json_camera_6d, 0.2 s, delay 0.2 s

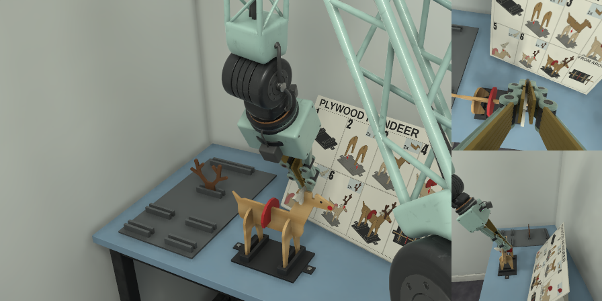R 166 59 1193, 34 52 78, 84 21 -50, 5. Camera 845, -8 -88 -47
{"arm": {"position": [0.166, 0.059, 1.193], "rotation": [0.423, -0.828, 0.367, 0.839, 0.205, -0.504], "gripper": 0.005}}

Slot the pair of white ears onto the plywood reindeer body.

{"arm": {"position": [0.164, 0.058, 1.193], "rotation": [0.414, -0.831, 0.372, 0.838, 0.188, -0.512], "gripper": 0.000}}
